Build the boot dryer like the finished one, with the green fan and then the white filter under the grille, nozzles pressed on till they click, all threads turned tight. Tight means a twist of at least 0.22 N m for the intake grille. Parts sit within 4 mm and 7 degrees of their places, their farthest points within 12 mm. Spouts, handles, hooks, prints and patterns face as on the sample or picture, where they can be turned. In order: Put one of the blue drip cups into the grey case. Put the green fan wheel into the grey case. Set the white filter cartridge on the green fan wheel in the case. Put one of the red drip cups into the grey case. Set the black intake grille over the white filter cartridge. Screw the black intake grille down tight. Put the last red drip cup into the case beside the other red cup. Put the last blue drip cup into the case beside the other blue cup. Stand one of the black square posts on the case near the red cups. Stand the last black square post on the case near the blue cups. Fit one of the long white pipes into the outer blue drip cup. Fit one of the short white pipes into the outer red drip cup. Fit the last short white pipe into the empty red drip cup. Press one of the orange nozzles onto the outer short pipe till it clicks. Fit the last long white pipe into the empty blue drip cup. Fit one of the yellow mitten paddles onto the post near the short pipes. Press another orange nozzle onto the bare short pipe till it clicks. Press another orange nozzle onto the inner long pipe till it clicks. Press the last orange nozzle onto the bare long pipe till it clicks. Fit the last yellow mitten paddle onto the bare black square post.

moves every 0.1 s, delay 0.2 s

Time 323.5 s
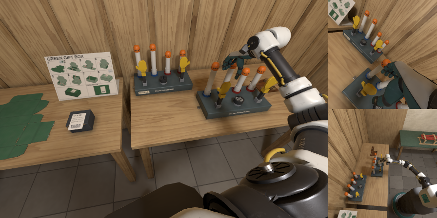C549 R583602400500600500462500592070t515504625i521589625m504589626r487590622l472591608e600578302 E475548

done
